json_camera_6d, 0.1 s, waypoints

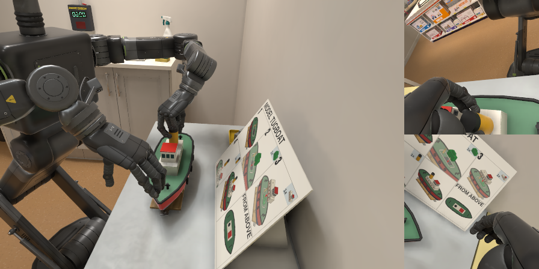R -137 97 508, -3 87 49, 100 5 -3, 82, tips 15 -2 124, 21 95 125, 4 95 125, -12 96 122, -28 96 106. L -92 -9 801, 3 87 49, 85 -28 45, 22, tips 15 -26 124, 24 -64 125, 6 -63 126, -11 -43 56, -22 -42 51. Base. Camera 552, 3 -87 -49
{"right": {"position": [-0.137, 0.097, 0.508], "rotation": [0.054, -0.492, 0.869, 0.998, 0.054, -0.031], "gripper": 0.082, "thumb": [0.015, -0.002, 0.124], "index": [0.021, 0.095, 0.125], "middle": [0.004, 0.095, 0.125], "ring": [-0.012, 0.096, 0.122], "little": [-0.028, 0.096, 0.106]}, "left": {"position": [-0.092, -0.009, 0.801], "rotation": [-0.528, -0.404, 0.747, 0.849, -0.284, 0.446], "gripper": 0.022, "thumb": [0.015, -0.026, 0.124], "index": [0.024, -0.064, 0.125], "middle": [0.006, -0.063, 0.126], "ring": [-0.011, -0.043, 0.056], "little": [-0.022, -0.042, 0.051]}, "base": [0.000, 0.000, 0.000]}

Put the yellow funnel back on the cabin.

{"right": {"position": [-0.137, 0.096, 0.508], "rotation": [0.045, -0.491, 0.870, 0.998, 0.050, -0.024], "gripper": 0.082, "thumb": [0.016, -0.002, 0.124], "index": [0.021, 0.095, 0.125], "middle": [0.004, 0.095, 0.125], "ring": [-0.012, 0.095, 0.121], "little": [-0.027, 0.097, 0.106]}, "left": {"position": [-0.092, -0.010, 0.802], "rotation": [0.228, -0.443, 0.867, 0.973, 0.088, -0.212], "gripper": 0.008, "thumb": [0.016, -0.043, 0.119], "index": [0.022, -0.056, 0.123], "middle": [0.006, -0.053, 0.122], "ring": [-0.010, -0.042, 0.056], "little": [-0.021, -0.041, 0.052]}, "base": [0.000, 0.000, 0.000]}
